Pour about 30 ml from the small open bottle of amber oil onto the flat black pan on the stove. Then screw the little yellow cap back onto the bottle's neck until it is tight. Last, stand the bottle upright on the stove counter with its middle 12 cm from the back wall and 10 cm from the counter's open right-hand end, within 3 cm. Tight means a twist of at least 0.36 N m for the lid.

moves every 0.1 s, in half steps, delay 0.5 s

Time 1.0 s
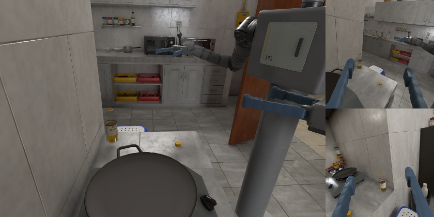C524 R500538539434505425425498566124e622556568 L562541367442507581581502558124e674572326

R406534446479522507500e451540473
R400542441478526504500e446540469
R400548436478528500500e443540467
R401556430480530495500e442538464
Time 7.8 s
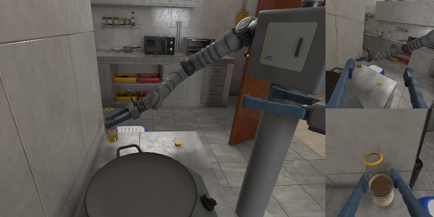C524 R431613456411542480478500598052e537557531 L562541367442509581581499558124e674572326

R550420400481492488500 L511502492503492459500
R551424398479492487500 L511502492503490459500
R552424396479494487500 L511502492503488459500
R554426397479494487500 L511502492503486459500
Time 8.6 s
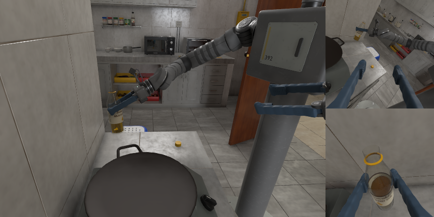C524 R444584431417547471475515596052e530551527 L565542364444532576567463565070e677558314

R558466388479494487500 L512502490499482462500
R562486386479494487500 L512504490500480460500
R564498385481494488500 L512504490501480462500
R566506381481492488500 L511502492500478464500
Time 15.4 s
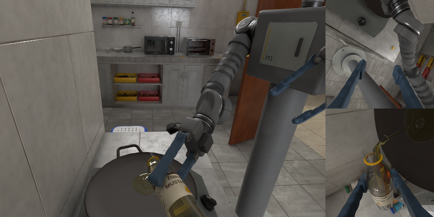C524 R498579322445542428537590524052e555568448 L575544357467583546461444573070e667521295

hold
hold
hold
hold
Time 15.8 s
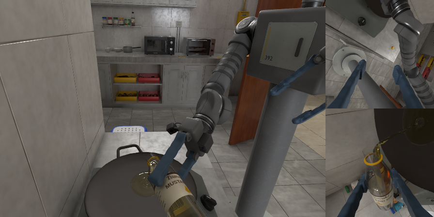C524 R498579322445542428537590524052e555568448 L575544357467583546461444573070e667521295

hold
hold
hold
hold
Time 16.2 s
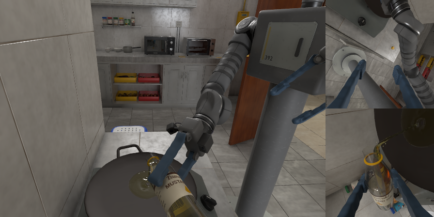C524 R498579322445542428537590524052e555568448 L575544357467583546461444573070e667521295

R502498501502500501500
R503496504508494511500
R505494507516488521500
R506494510521482529500
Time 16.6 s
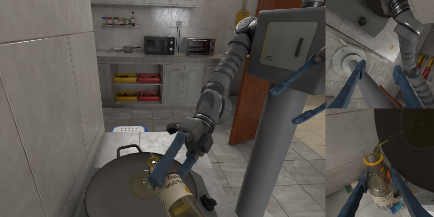C524 R498579322445542428537590524052e555568448 L575544357467583546461444573070e667521295

R508492511524482532500
R505490512524480532500
R504484513524480532500
R499480515524480532500
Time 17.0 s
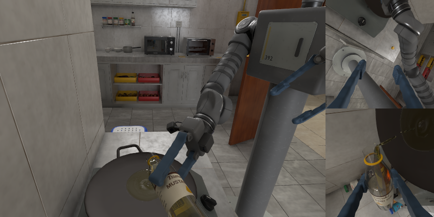C524 R498579322445542428533590527052e555568448 L575544357467583546461444573070e667521295

R499474515524482532500
R496470516525482530500
R497468519525482530500
R499470524523482530500
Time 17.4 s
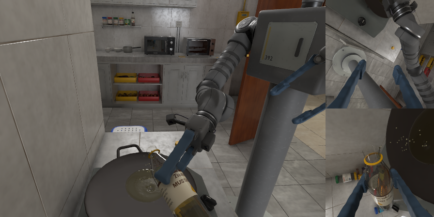C524 R500577324445542428512589543052e550567451 L575544357467583546461444573070e667521295

R504472533523484530500
R513476554521488524500
R522480576521494521500
R533484599519500516500
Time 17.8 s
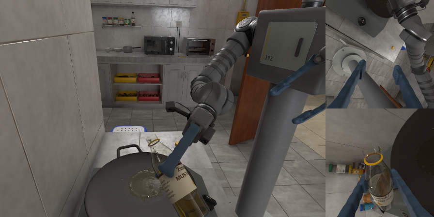C524 R499573327444542428489581557052e543563455 L575544357467583546461444573070e667521295

R539488614518504513500
R542488622518506513500
R543490624518506513500
R543488624518506513500
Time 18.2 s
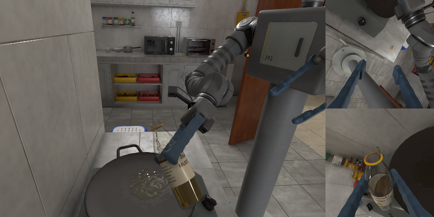C524 R501568334444543429470569566052e537560460 L575544357467583546461444573070e667521295

R543488624519506512500
R543488624519506512500
R543490624519506512500
R544494623518508513500
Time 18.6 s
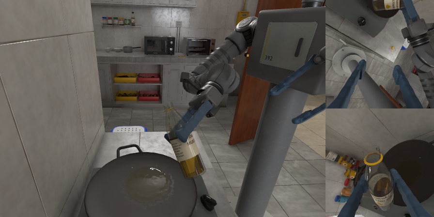C524 R507566354439545435465558574052e536564472 L575544357467583546461444573070e667521295

R541502619518508513500 L498502504501500498500
R541524606520508514500 L488506519500496496500
R538550593521508515500 L475510541498490490500
R538578577523508516500 L459516569496484485500
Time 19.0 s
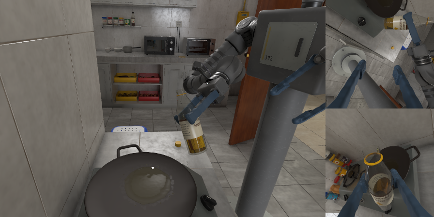C524 R515564376433547442462546580052e538570485 L575544357467583546461444573070e667521295

R536598567523508516500 L446520589494478481500
R537608561523508516500 L438522601493476479500
R538612559523506516500 L436524605493474479500
R538612557523506516500e531512545 L437524607493474479500
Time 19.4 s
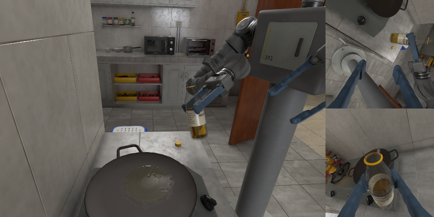C524 R522565394428547449461535586052e544575495 L574544358467583546460444573070e665522295

R538612555521506513500e528510538 L438524606492472480500
R533610550515504510500 L438524606491472482500
R531604545511502505500 L436524605491472482500
R523588534 L436524605491472482500
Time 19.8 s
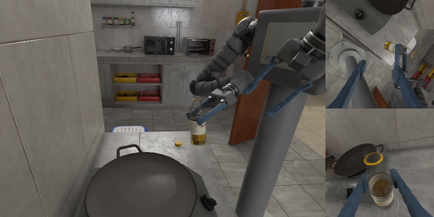C524 R529583408420545460463516592052e551580506 L564548374472588539444452568070e638532296

R515568523 L436524605491472482500
R507544513 L438522606490472484500e388472603
R504526504 L438524606490472484500e400460602
R502512501 L438524606491472487500e411454606
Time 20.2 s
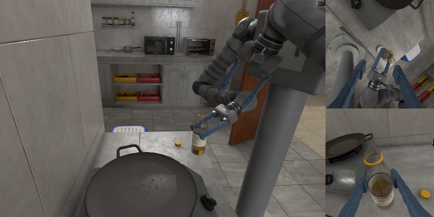C524 R535600416415542467465503594052e556582513 L554552390478592532430462560070e606533307

L436524605491470487500e421460613
L436524605491470487500e428458616
L437524603490470488500
L443530597490472488500
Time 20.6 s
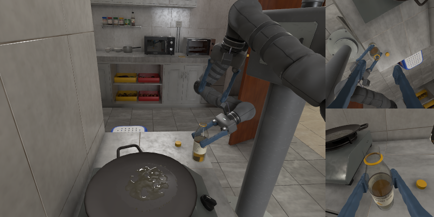C524 R538613421415542469466500594052e559582517 L543556409484596523417475549070e583529325

L449540589491476491500e463480614
L460560572493480492500e477498591
L471578553494484495500e488512568
L485600535497488496500e498534544
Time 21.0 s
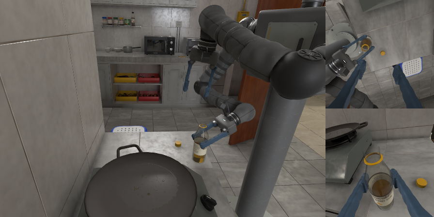C524 R538615421415542469466500594052e559582517 L531561430491599512406488532070e568521345

L492616521499490497500
L498624513498492499500
L502628510498494499500
L504628511498494499500e514560521
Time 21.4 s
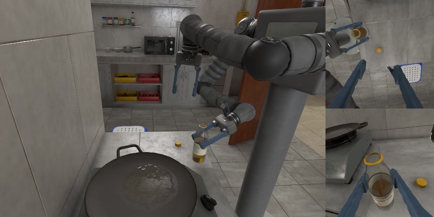C524 R538615421415542469466500594052e559582517 L522569445496600505402496519070e560517366

L504628509498494499500e515558523
L503628508498494499500
L504624509498494499500
L504604506
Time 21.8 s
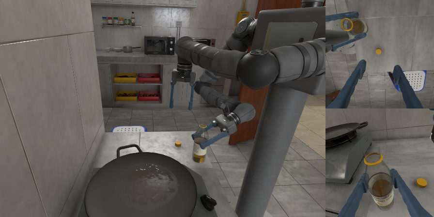C524 R538615421415542469465500594052e559582517 L521589449498600502401498513070e560525373

L502576505500496500500
L501542503
L500520500
hold
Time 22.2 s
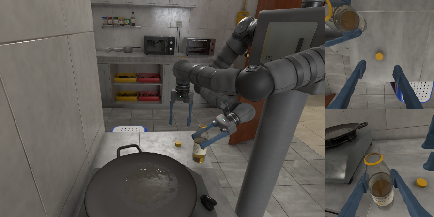C524 R538615421415542469466500594052e559582517 L521612451500600501400500509070e563535378

hold
hold
L501514503500500500490
L500530504
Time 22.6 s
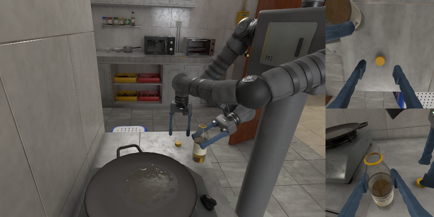C524 R538615421415542469465500594052e559582517 L522625451500600500400500507070e566544382

L500548504
L498556504
L498556504
L499548502
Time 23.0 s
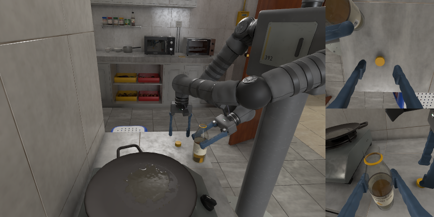C524 R538615421415542469465500594052e559582517 L522625451500600500400500507070e567544382

L500536500
L500524500
hold
hold
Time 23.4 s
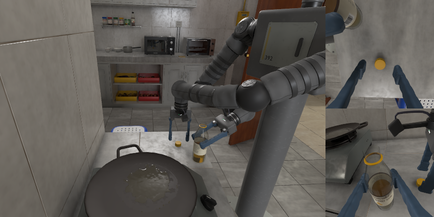C524 R538615421415542469466500594052e559582517 L522634452501600500400501507069e568548386

hold
L500500500500500500460
L500500500500500500460
L500500500500500500460
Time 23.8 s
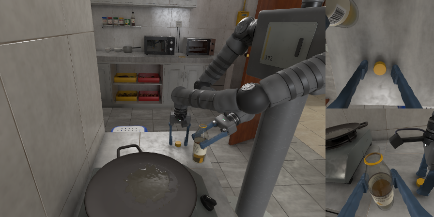C524 R538615421415542469465500594052e559582517 L522640452500600500400500507060e570551388

L499500502500500500460
L499500502500500500461
L500500500
hold
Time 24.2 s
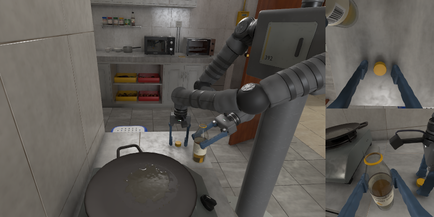C524 R538615421415542469465500594052e559582517 L522640452500600500400500507060e571551389

hold
hold
hold
hold
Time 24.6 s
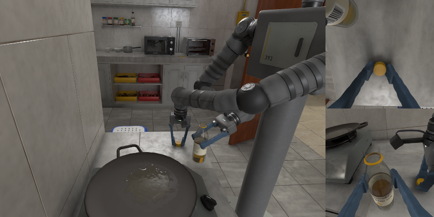C524 R538615421415542469465500594052e559582517 L522640452500600500400500507030e571551389

L500476500
L501448498
L504412491500496500500
L513392482498492499500
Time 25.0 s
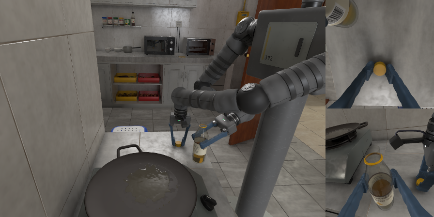C524 R538615421415542469465500594052e559582517 L522640452500600500400500507030e571551389

L521382470499488497500
L528380462499484497500
L530382457499480497500
L532382454499478497500
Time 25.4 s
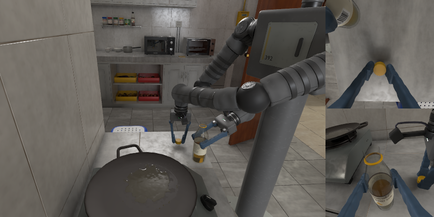C524 R538615421415542469465500594052e559582517 L522635452500600500400500507030e569550387

L532382454499478497500
L535384453499480497500
L537394449499478497500
L542408443499478497500
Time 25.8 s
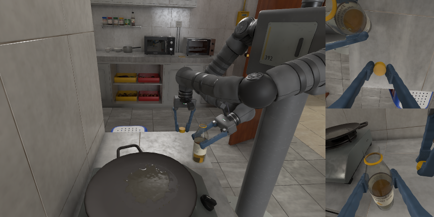C524 R538615421415542468465500594052e559582517 L525617448499600500400499501030e565540375

L547436432499476497500e519480427
L552464428499476497500
L544488435499480497500
L533500452499486497500
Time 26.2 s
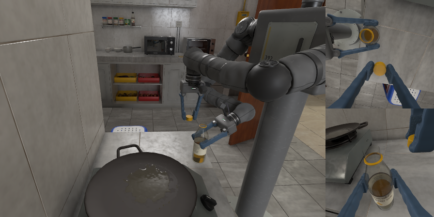C524 R538615421415542468465500594052e559582517 L531593439499600500401499486030e564530363

L518504473498492499500
L507502490500496500500
hold
L500500500
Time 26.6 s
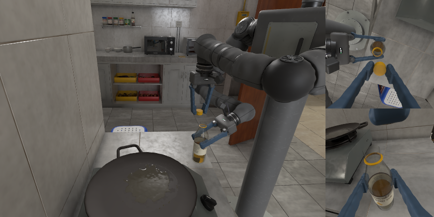C524 R538615421415542468465500594052e559582517 L539583427499600500404500472030e566525350

hold
L500502500
L501508503
L503516504
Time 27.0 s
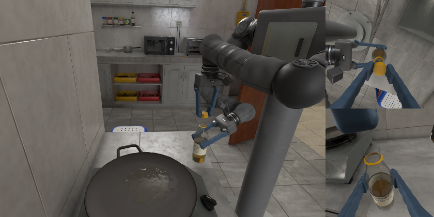C524 R538615421415542469465500594052e559582517 L542583423500600500405500468030e569526344

L502524505
L503528504
L501524503
L502518501
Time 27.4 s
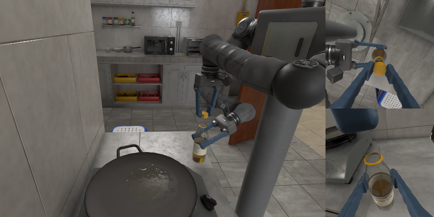C524 R538615421415542469465500594052e559582517 L542583423500600500405500468030e569526344

L500510500
hold
hold
hold
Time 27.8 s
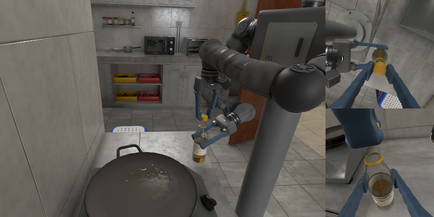C524 R538615421415542469465500594052e559582517 L543587423500600500405500468030e570528344

L500502500
L500506500
L500510500
L498514499
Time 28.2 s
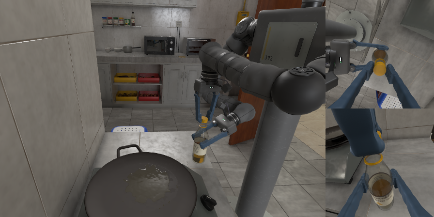C524 R538615421415542469465500594052e559582517 L543589423500600500405500468030e570530344

L498518499
L500520500
L500516500
L502512501
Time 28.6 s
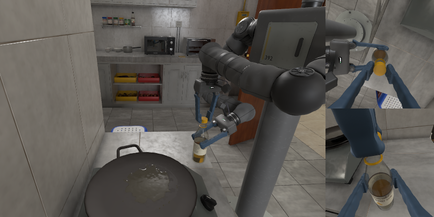C524 R538615421415542469465500594052e559582517 L543589423500600500405500468030e570530344

R500498500 L500508500
hold
L500508500
hold
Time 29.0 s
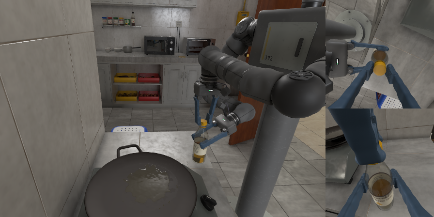C524 R538615421415542468465501594053e559582517 L543593423500600500405500468030e571532345

hold
L500508500500526500500
L500508500500558500500
L500508500500592500500
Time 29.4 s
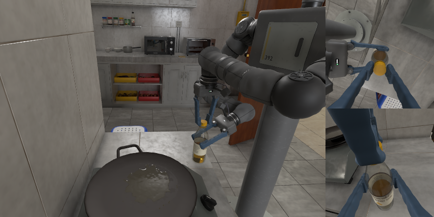C524 R538615421415542468465501594052e559582517 L543593423500600500405500468030e571532345

L500508500500616500500
L500508500500628500500
L500508500499634502500
L500506500499636502500
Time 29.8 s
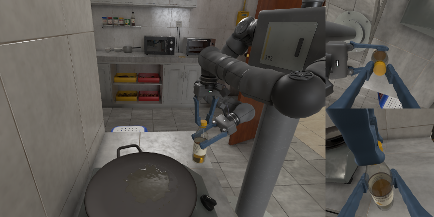C524 R538615421415542468466501594052e559582517 L542593423500600500404500471030e571532345

L500506500499636502500
L500506500500636500500
L500506500500636500500
L500506500500636500500
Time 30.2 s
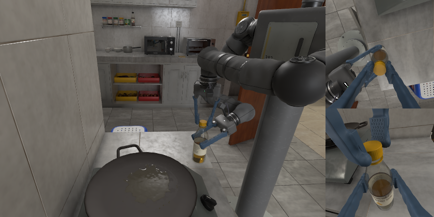C524 R538615421415543469466501594052e559582517 L543593423501600500406501533030e569524344

L500506500500636500500
L499506502500636500500e494464508
L499506502500636500500
R502496501502500501500 L499504502500636500500
